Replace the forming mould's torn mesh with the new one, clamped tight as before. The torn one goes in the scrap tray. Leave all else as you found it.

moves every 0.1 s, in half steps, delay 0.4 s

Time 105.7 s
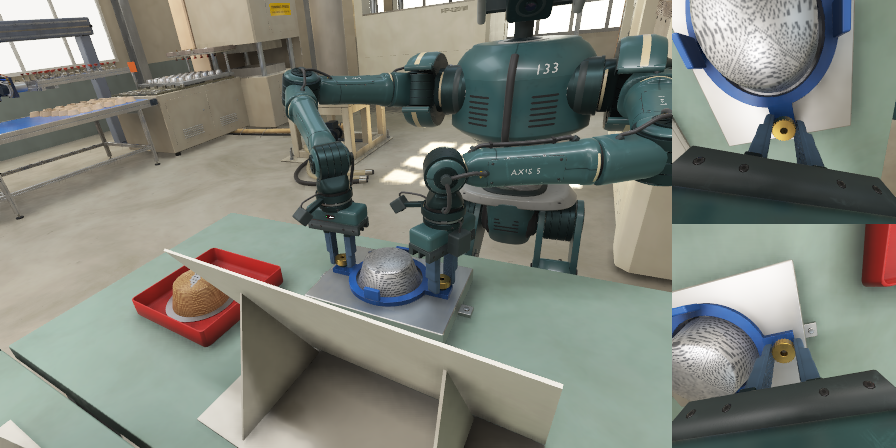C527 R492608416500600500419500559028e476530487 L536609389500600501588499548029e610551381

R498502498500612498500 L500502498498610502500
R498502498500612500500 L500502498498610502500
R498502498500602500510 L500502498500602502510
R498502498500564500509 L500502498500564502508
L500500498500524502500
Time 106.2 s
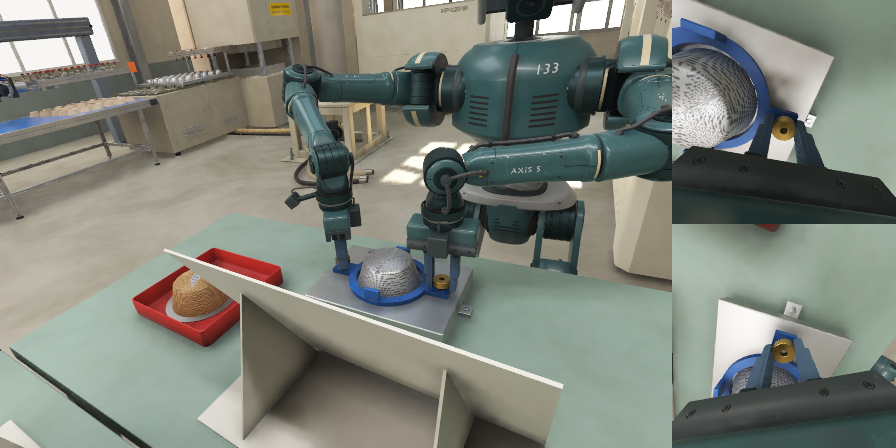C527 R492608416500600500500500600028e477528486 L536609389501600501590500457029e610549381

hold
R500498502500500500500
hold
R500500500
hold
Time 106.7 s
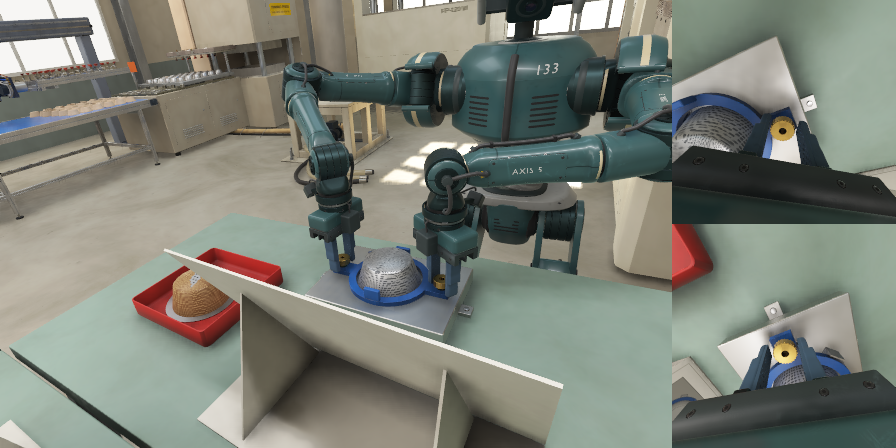C527 R492608416500600500565500576037e477527486 L536609389500600500541500409037e611549381

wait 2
R500500500500454500500 L500500500500454500500e498494500
R500500500500408500500 L500500500500408500500
R500500500500390500500 L498500500500390500500
R500502500500390502500e500504498 L500502500502390498500
R500500500498390502500 L500500500502390498500
R500500500498388500500 L500500500500390500500e500500500
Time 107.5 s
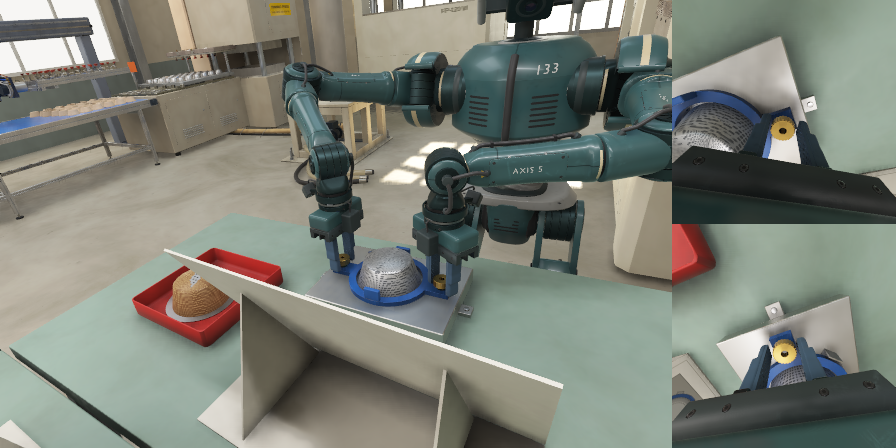C527 R492608416500600500554500584037e477527486 L536609389500600500553500415037e611549381

R500500502500390500500 L500500502500390500500
R500500500500390502500 L500500500502388500500
R500500500498390502500e500502500 L500500500502388498500
R500500500498390500500 L500500500500390498500e496500502
R500500500500390500500 L500500502500390500500
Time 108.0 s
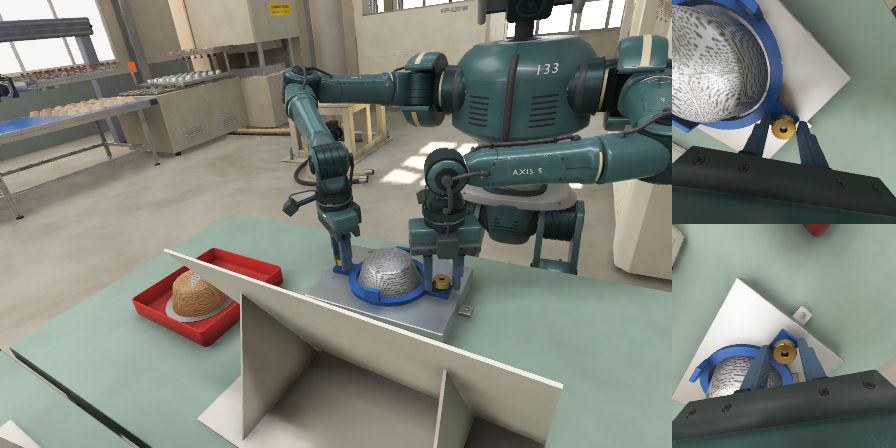C527 R492608416500600500455500589037e476529486 L536609389500600500600500502037e611550381

R500500500500390502500 L500500500500390500500
R500500500498388502500 L500502498502390500500
R500500500498388500500 L500500500502390500500e500504500
R500500500500390500500e500502500 L500498500502390500500
R500500500500390502500 L500498500500390498500
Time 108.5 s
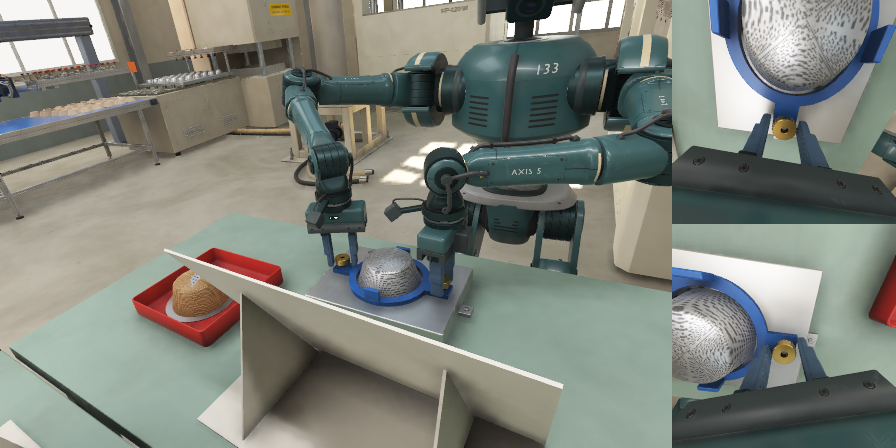C527 R492608416500600500400500506037e476530486 L536609389500600500548500588037e611551381

R500500500500390502500 L500500500500390498500
R500500500500390500500e500502498 L498502502502390500500
R498500500500390500500 L500500500502390500500
R500500500498390500500 L502500498500388500500e502506500
R500500500498390500500 L500500500500388500500
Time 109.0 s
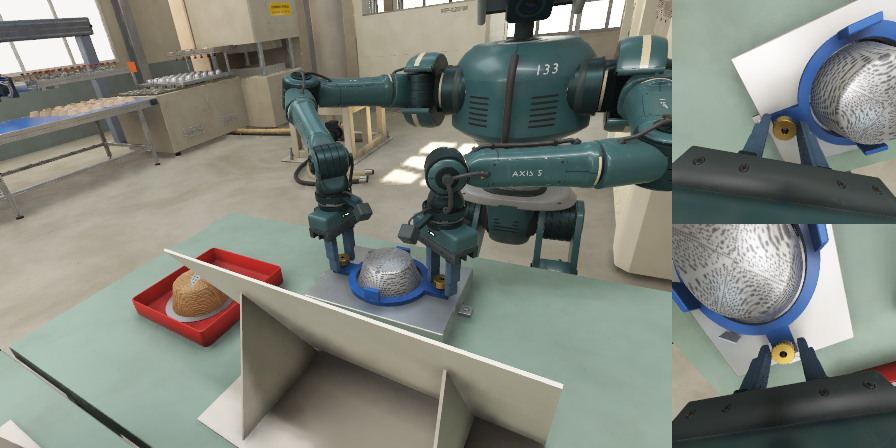C527 R492608416500600500444500417037e476532487 L536609389500600500449500586037e611553381

R500500500500390502500 L498500500502390500500
R500502500500390502500e500500498 L500500500502390500500e498510502
R500500500500388500500 L500500500500390500500
R500498500500388500500 L500500500500390500500
R500500500498398502500 L500500500502398500500e498508502
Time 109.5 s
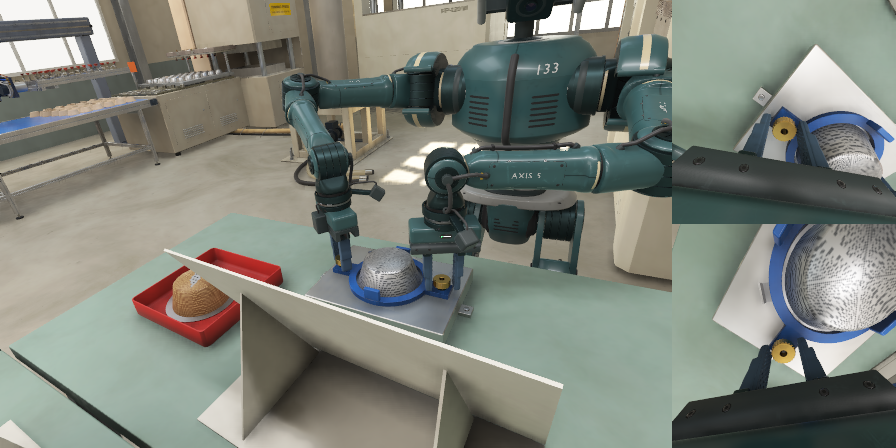C527 R492608416500600500534500406037e476533487 L536609389500600500400500509037e611555382

R500500500498436500500 L500500500502436500500
L500500500500476500500
L500500500
R500502500500500502463 L500500500500502500463
hold
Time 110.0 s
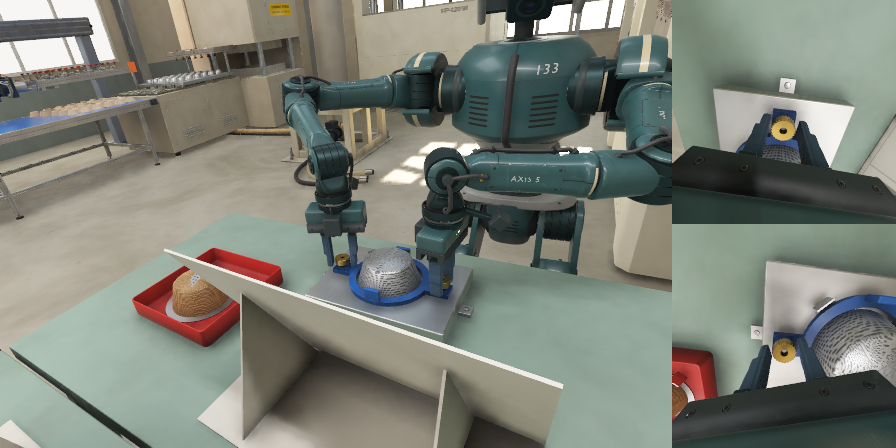C527 R492608416500600500599500490037e475534488 L536609389500600500448500414037e611558382

R500500500
hold
R498500500502508500500 L500500498498506500500
R498500500502546498500 L500500498498546500500
R498500500500588498500e500494502 L500500498498588500500
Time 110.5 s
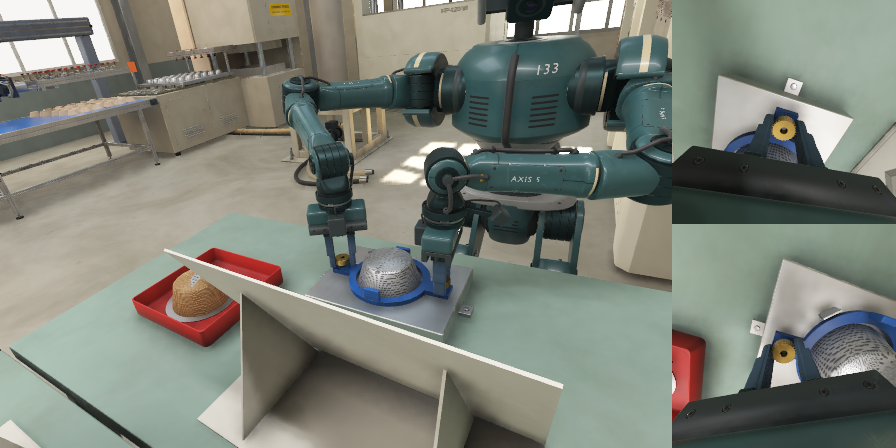C527 R492608416500600499600500500029e475535488 L536609389500600501457500410029e611559383

R498500500500608498500 L500500498498606500500
R500500500500612498500 L500500498498610502500e500488496
R500500500500612498500 L500500498498610502500
R500500500500612498500e502490496 L500500498498610502500
R500500500500612498500 L500500498498612502500
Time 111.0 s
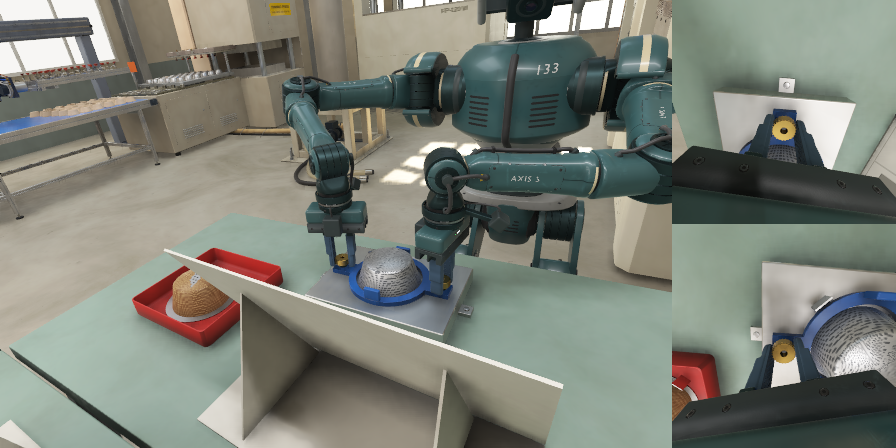C527 R492608416500600500595500468028e475534487 L536609389500600501430501429029e610558382

R500500500500610498500 L500500498498612502500e502486496
R500500500500610500500 L500500498498610502500
R500500498500612500500 L500500498498610502500
R500500498500610500500 L500500498500610502500
R500500498500610498500e502492498 L500500498500610502500e500490498
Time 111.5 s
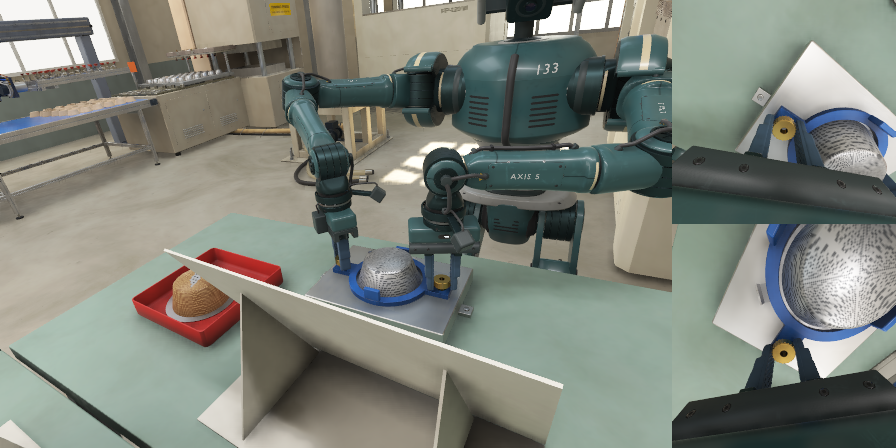C527 R492608416500600500519500402028e476532487 L536609389501600501403501525029e610555382

R500500498500610498500 L500500498500610502500
R500500498502610498500 L500500498500610502500
R500500498502612498500 L500500498500612502500e500492498
R500500498500612498500 L500502498500612500500
R500500498500610498500 L500502498498610500500
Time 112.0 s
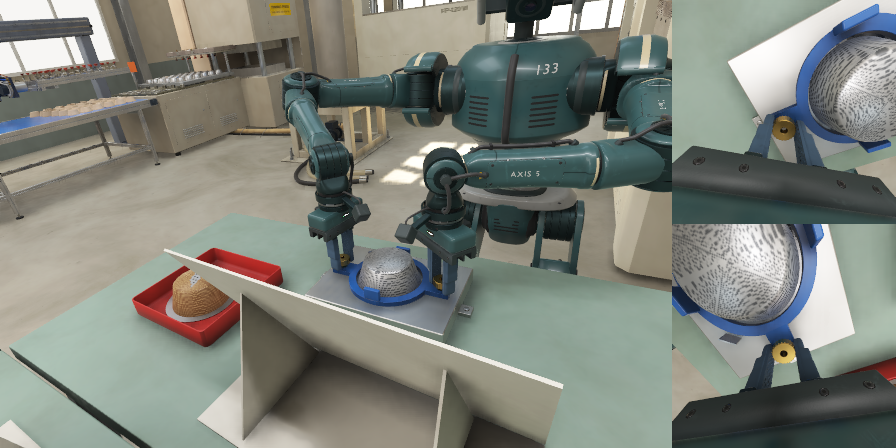C527 R492608416500600500425500434028e476532487 L536609389501600500472500596029e610553381

R498500498500610498500e502492496 L500500498498610502500e504492496
R498500498500610498500 L500500498498610502500
R498500498500612498500 L500502498498610502500
R498500498500612498500 L500502498498610502500
R498500498500610498500 L500502498498610502500e502490498
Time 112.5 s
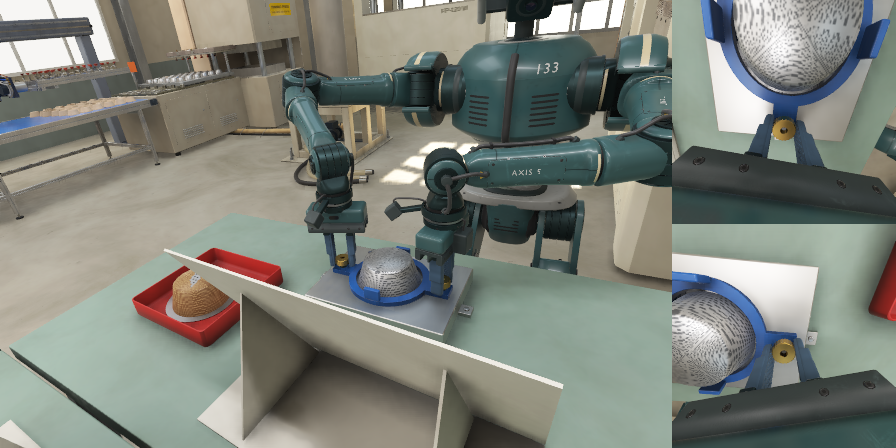C527 R492608416500600500402500521028e476531487 L536609389500600501561499579029e610551381

R498500498500610498500 L500502498498612502500
R498500498500612500500e502490498 L500502498498612502500
R498500498500612500500 L502502500498612502500
R498500498500604500500 L502502500500604500500
R498500498500566500500 L502502500500566500500
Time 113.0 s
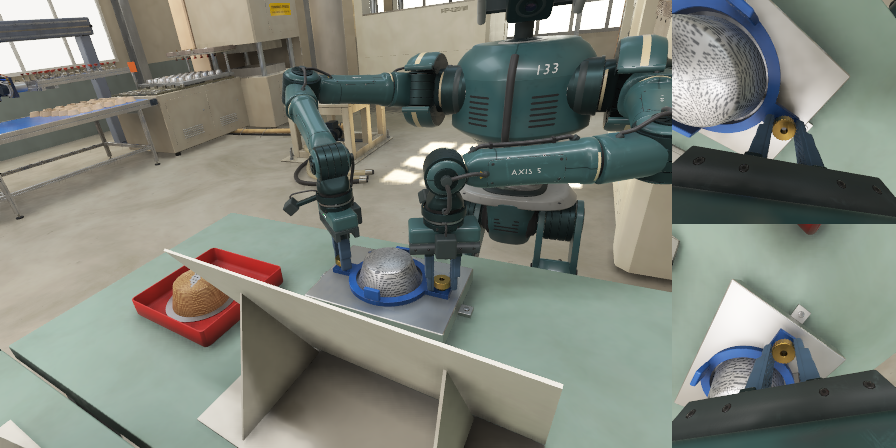C527 R492608416500600500479500598028e476529486 L536609389500600501597500477029e610550381

R498500498500526500500
hold
hold
R500500498500502500512 L502500500500502500512
hold
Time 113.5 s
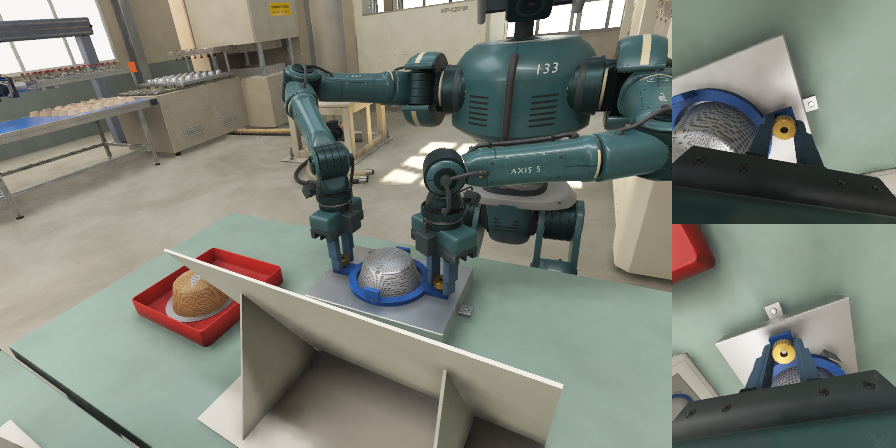C527 R492608416500600500562500578028e477528486 L535609389500600500543500410028e610549381

R500500500
hold
R500500502500500500503 L500500500502500500503
R500490500 L500490500
R500476500500500500509e502484506 L500478500500500500509
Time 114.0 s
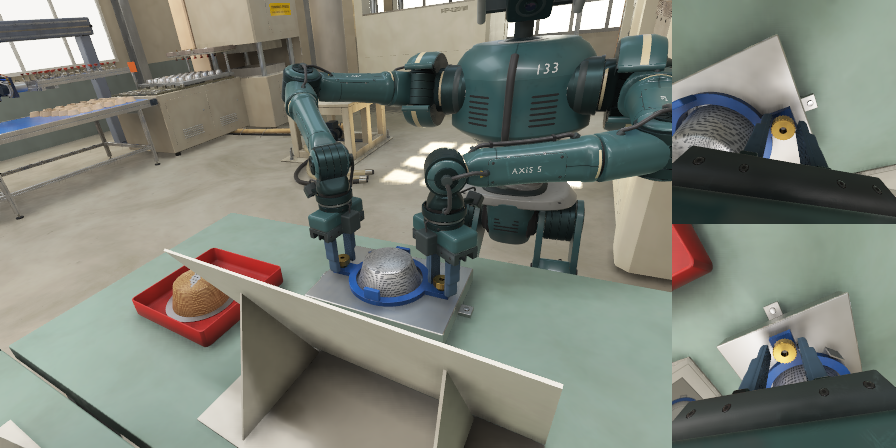C527 R492608416500600500565500576040e477528486 L536609389500600500541500409040e611549381

R500454500e503476508 L500456502e498470498
R502436504500498500514e503472514 L504436502500500498514
R503424518e500470530 L515424509
R502422534500500500518e497470544 L529422520500500500518
R503426546 L540424527
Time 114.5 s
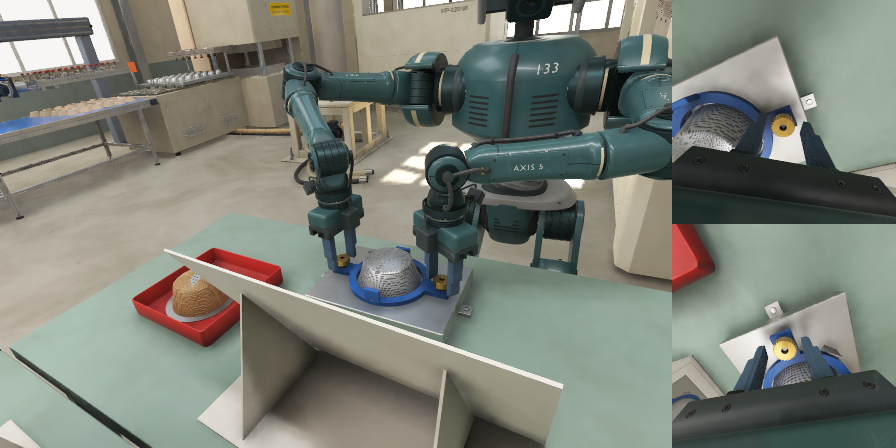C527 R492606416500600500565500576052e477526486 L536607389500600500541500409052e611548381

R504430552500500500514 L546430529500500500514
R503438550 L544440527500500498500
R503446542502500498504 L537448523500500498504
R502462530 L525462516
R501478518 L515478511
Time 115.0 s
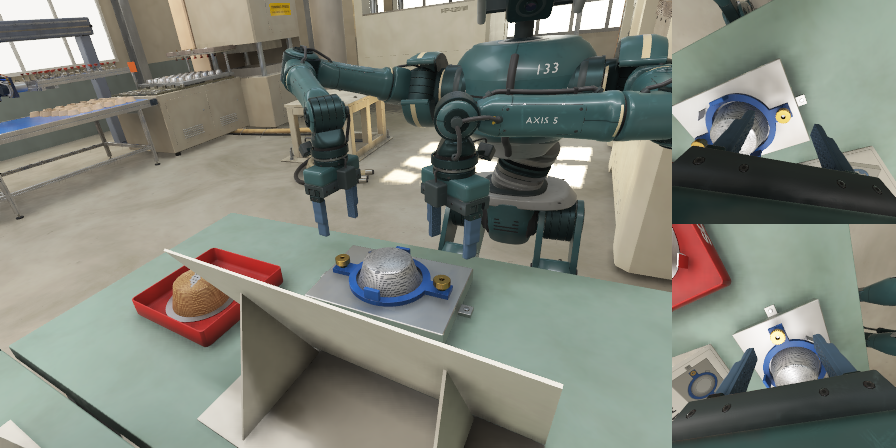C527 R492586422500600499565501576079e477519496 L541587392499600500541500409079e615537378

R499492508 L508490505
R500498502
hold
R500500500
hold
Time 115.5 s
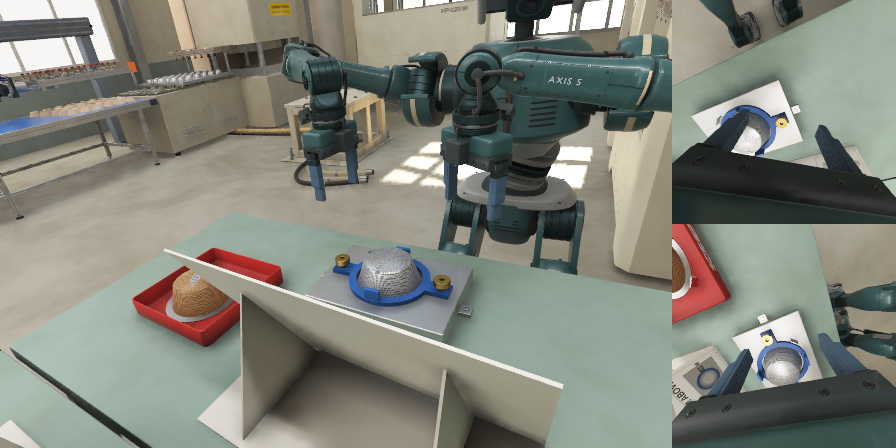C527 R493574432500600500565500576092e477517506 L550575398500600500541500409092e621532376

hold
hold
hold
hold
hold
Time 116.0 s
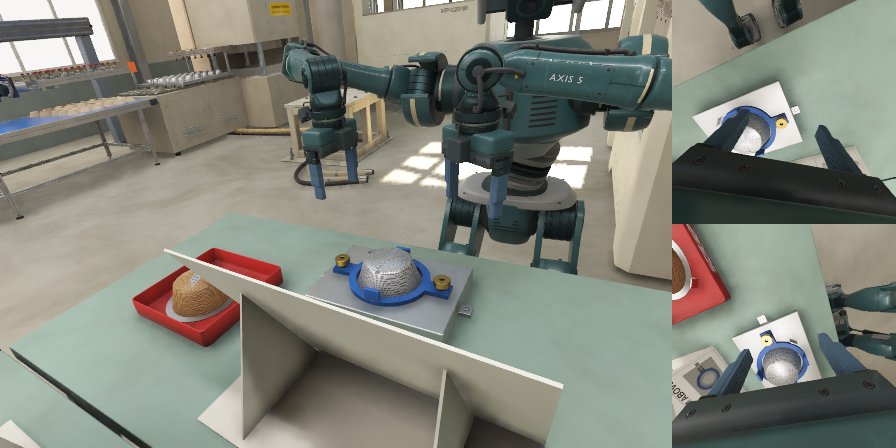C527 R493573433500600500565500576092e477517507 L550574398500600500541500409092e621531376

hold
hold
hold
hold
hold
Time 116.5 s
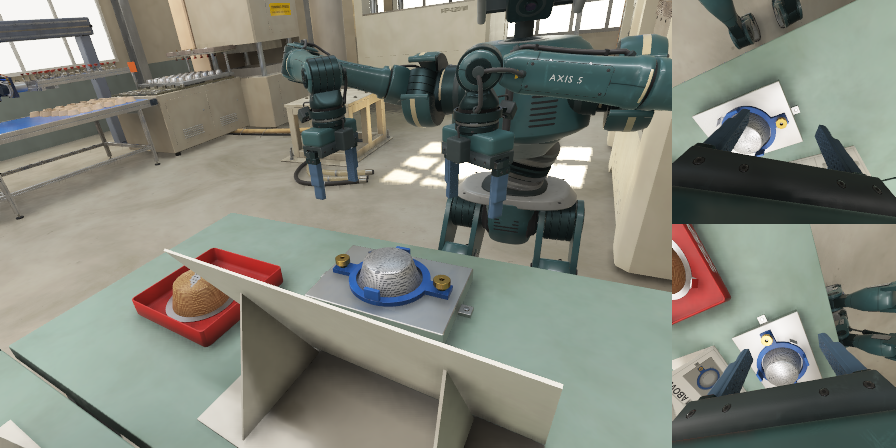C527 R493573433500600500565500576092e477517507 L550574398500600500541500409092e621531376

done
